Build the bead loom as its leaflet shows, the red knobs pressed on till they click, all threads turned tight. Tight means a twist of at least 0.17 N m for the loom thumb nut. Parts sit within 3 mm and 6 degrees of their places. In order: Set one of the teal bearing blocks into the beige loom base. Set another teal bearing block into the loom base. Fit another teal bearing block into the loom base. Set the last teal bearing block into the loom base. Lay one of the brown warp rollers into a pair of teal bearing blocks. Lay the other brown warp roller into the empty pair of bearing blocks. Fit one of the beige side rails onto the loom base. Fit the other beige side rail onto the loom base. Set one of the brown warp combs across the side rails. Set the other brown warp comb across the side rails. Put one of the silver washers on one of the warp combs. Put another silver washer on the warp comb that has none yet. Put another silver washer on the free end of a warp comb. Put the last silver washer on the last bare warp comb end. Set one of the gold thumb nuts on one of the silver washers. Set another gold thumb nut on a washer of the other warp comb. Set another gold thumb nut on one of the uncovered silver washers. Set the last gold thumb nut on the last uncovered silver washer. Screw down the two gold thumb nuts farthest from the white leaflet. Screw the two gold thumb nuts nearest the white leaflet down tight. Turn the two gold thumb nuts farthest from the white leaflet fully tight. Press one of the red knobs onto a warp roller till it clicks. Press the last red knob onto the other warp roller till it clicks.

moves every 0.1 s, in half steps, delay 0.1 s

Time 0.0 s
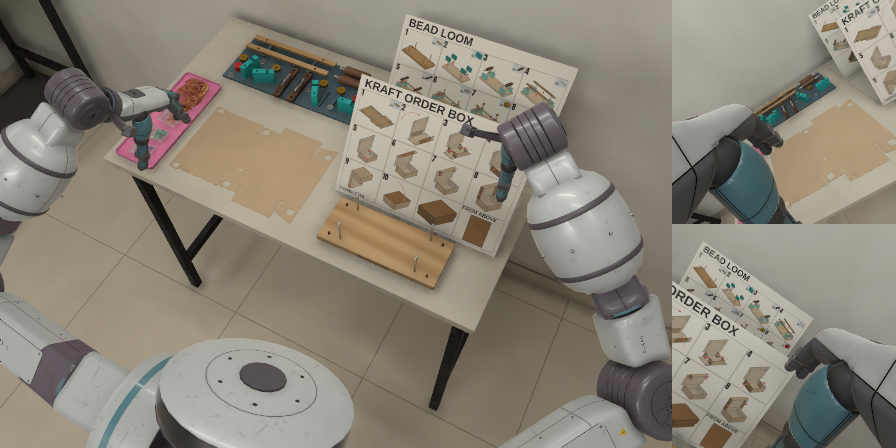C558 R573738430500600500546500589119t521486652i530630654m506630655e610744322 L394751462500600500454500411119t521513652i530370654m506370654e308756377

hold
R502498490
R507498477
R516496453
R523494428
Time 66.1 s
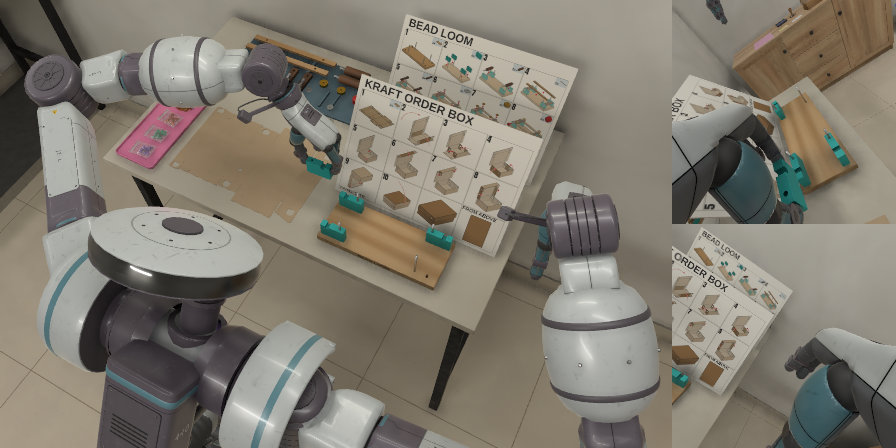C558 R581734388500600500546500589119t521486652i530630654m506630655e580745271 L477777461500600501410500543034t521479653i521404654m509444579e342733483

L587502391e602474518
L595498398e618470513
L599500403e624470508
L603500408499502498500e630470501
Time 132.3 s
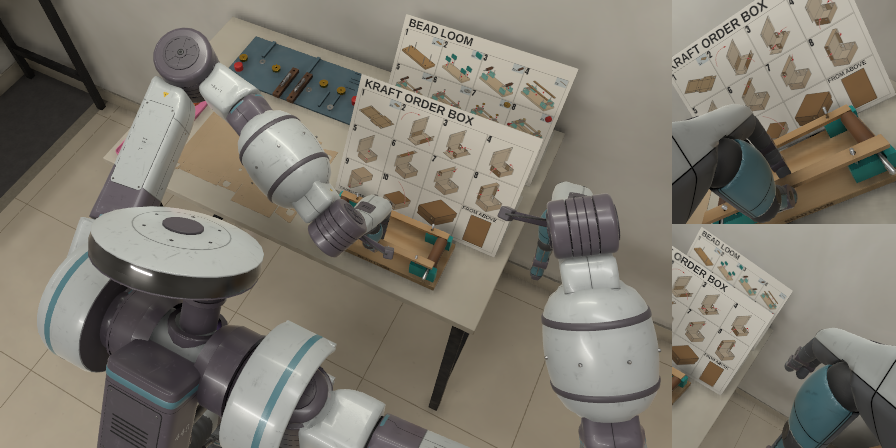C558 R582734388500600500546500589119t521486652i530630654m506630655e580745271 L507794423506600502462504408001t522457653i524427655m509444579e415713477

hold
L499504498501500502500
L499500498
L499498498501498502500
L498496496
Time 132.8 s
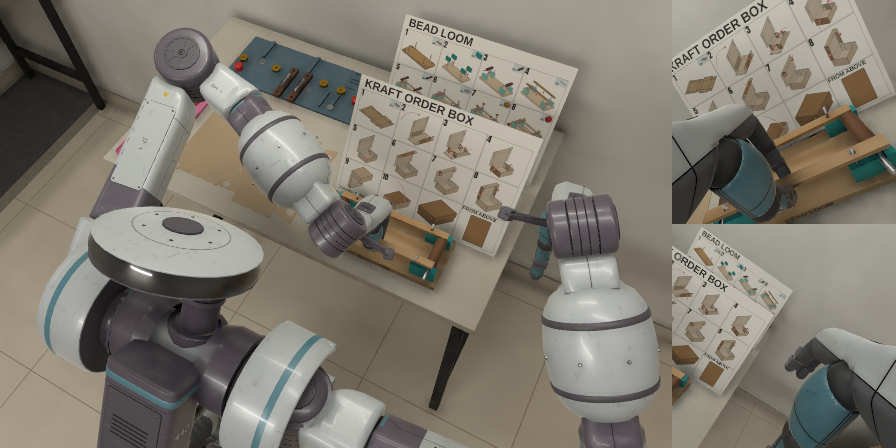C558 R582734388500600500546500589119t521486652i530630654m506630655e580745271 L507794423506600502462504408001t522457653i524427655m509444579e416713477

hold
hold
hold
hold
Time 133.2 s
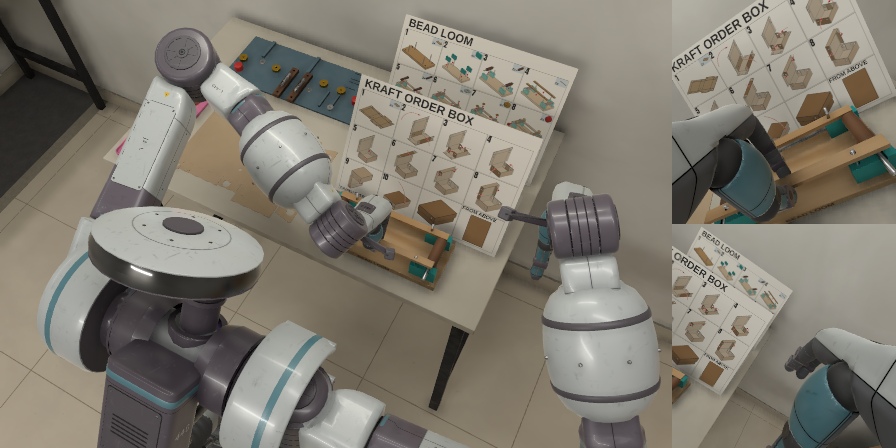C558 R582734388500600500546500589119t521486652i530630654m506630655e580745271 L507793423505600502463504407001t522457653i524427655m509444579e416713477

hold
L502502499
L502506499t505482494
L500508500
L500506500
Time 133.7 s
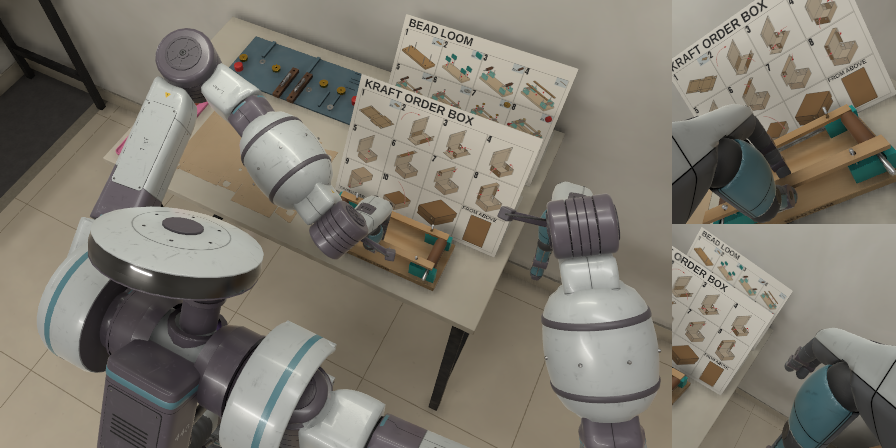C558 R582734388500600500546500589119t521486652i530630654m506630655e580745271 L507794422505600502463504407001t522457653i524427655m509444579e417713476

hold
hold
L500502500
L500508500502500499500
L498514501501500497500t503486496i502514495
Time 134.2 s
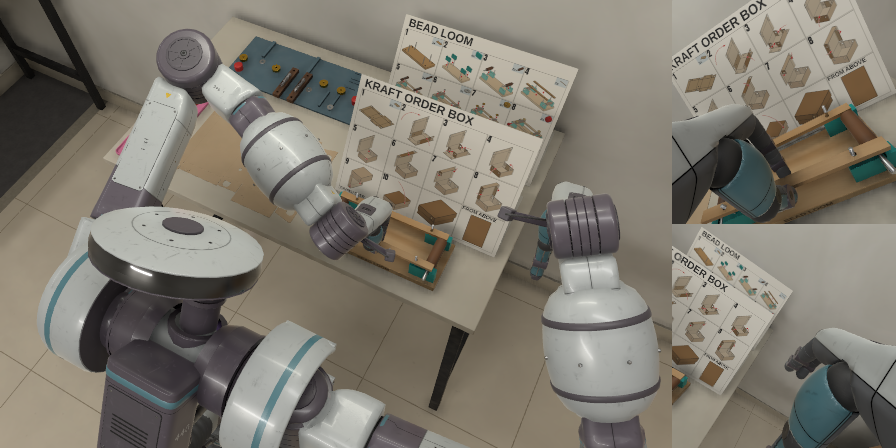C558 R582734388500600500546500589119t521486652i530630654m506630655e580745271 L507794422505600502463504407001t522457653i524427655m509444579e417714477

L498516501t501495499i501505499e497502503
L497518499498500496500t500501500i500499500
hold
Lt500501500i500500499
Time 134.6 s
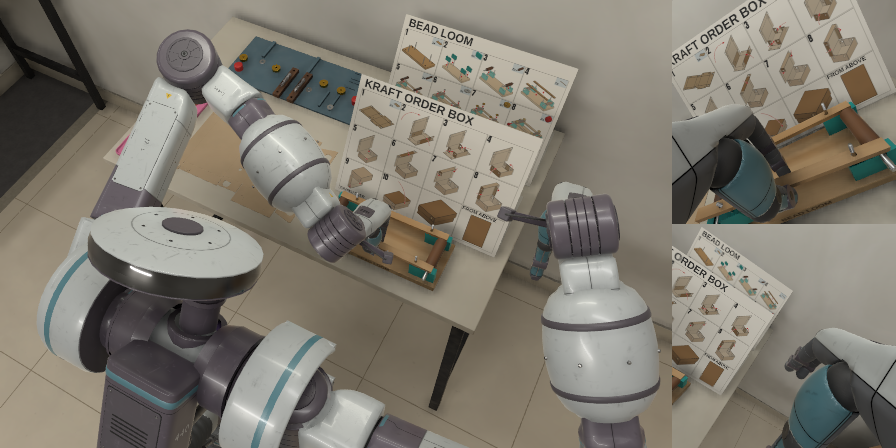C558 R581734387500600500546500589119t521486652i530630654m506630655e580745271 L507797422507600502463505407003t522458653i524426656m509444579e417715477

Li500499500
Lt500503500i499497500
L500500500t500507500i499493500m500501503
Lt500506500m500501504
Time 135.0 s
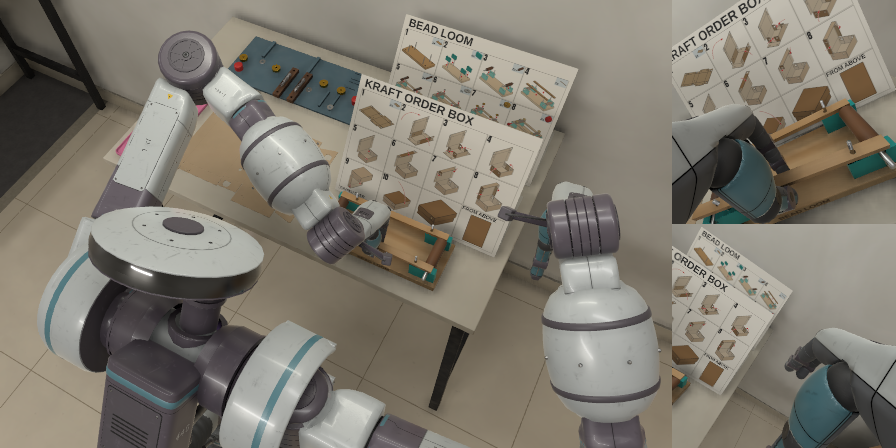C558 R582734388500600500546500589119t521486652i530630654m506630655e580745271 L507798422508600502463505407005t522460653i524425655m509444579e417715477

Lm500501509
L500498500m500500506
L500488500m500499505
L498474501t500498500i500502500m500500506
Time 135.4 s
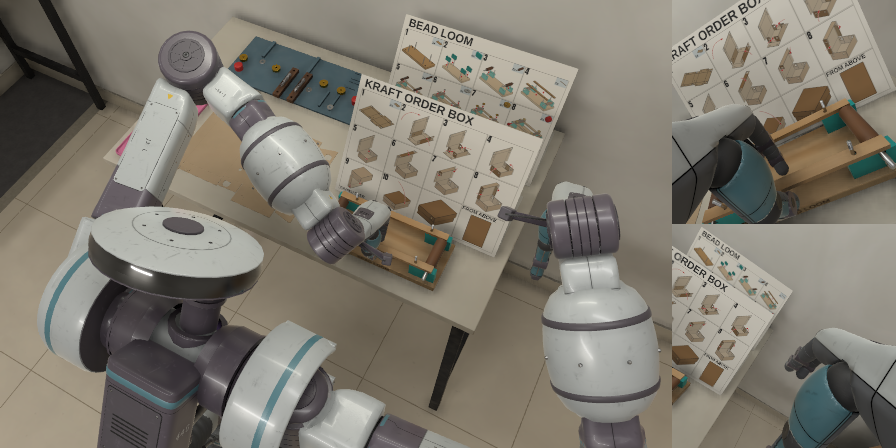C558 R582734388500600500546500589119t521486652i530630654m506630655e580745271 L507798422508600502463505407013t522465653i523419655m509445587e417715477

L495456502501502502500t499494500i500505500
L487444506499504503500t499491500i500505500e467466500
L470448516498508505500t500496500i501506500
L454462525499510507500t500496500i501505500
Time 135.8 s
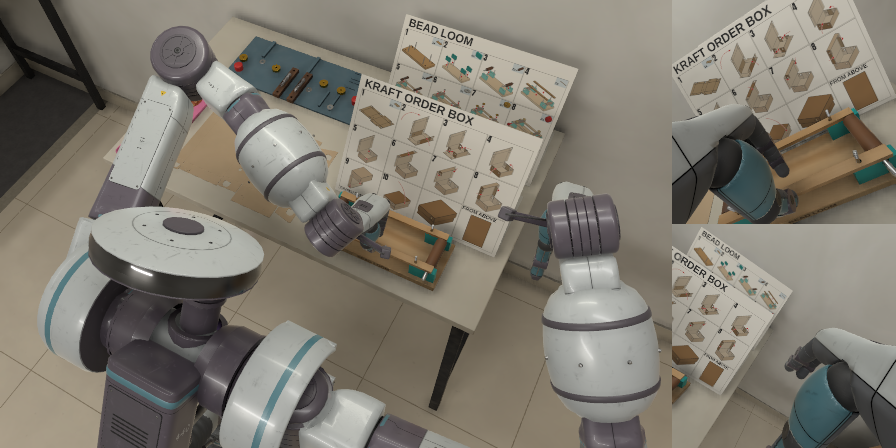C558 R582734388500600500546500589119t521486652i530630654m506630655e580745271 L506790423507600502461505408005t521460653i523423655m509445593e413711477

L442492533499510507500t500499499i500503499
L442516533499508507500t501492498i501508498m500500498e429508519
L455528527498506505500t500499500i500501500m499500500
L472526517500504504500t500497499i500503499m500500499
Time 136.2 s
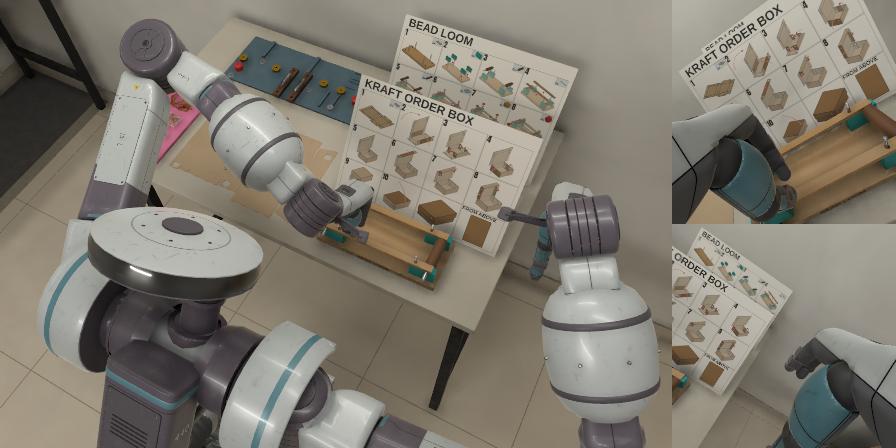C558 R581734388500600500546500589119t521486652i530630654m506630655e580745271 L495787429502600501455502411000t522455652i524429654m509445593e398710480

L488516508t501491497i502509497m500500496
Lt500503501i500497501m500500501
Lt500499500i500501500m500500501
Lt499502501i499498501m500500496
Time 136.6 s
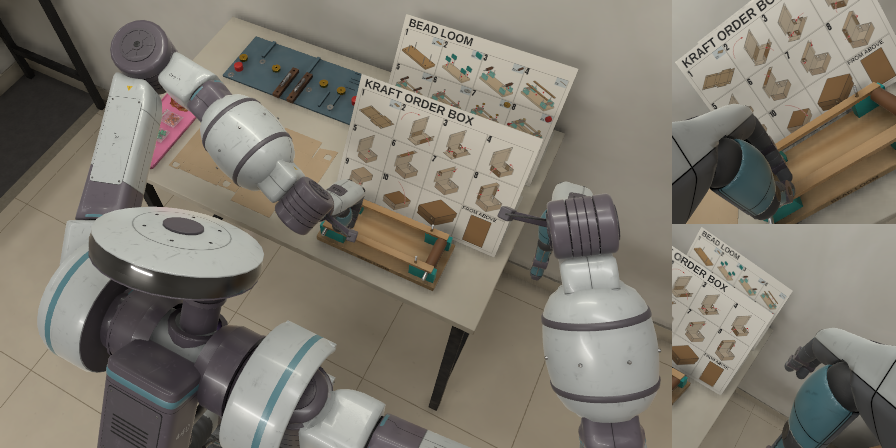C558 R582734388500600500546500589119t521486652i530630654m506630655e580745271 L491791431500600501454501411000t522451651i525433653m508445590e394712482

Lt499502501i499497501m500500501
L500504500t500498500i500502500m500500501
L500508500t500502501i500498501m500500504
L499510498
